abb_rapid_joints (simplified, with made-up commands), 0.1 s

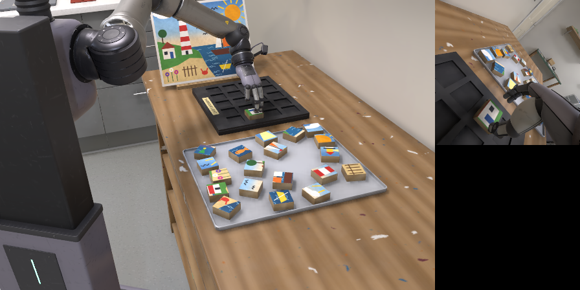R joints 107 -15 -50 86 26 -65 111, 418 -372 62, 0 0 -100, -85 -52 0, 51, tips 13 7 105, 20 70 106, 6 71 105, -8 35 50. Torso joints 748. Base. Camera -721 -599 610, 83 25 -51, 26 -96 -5
MoveAbsJ [107.5,-14.8,-49.9,86.2,25.5,-64.7,110.8], v10, fine, tool0;
g_MoveTo 50.9;
Set_thumb [12.9,7.0,104.5];
Set_index [19.9,70.3,105.5];
Set_middle [5.7,70.8,105.5];
Set_ring [-8.5,35.1,49.8];
Set_torso [748.2];
Set_base [0.0,0.0,0.0];

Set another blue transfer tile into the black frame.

MoveAbsJ [113.7,-14.5,-49.0,98.8,24.3,-60.3,110.1], v600, fine, tool0;
g_MoveTo 51.6;
Set_thumb [12.9,8.0,104.5];
Set_index [19.8,70.0,105.5];
Set_middle [5.7,71.6,105.5];
Set_ring [-8.5,34.1,53.8];
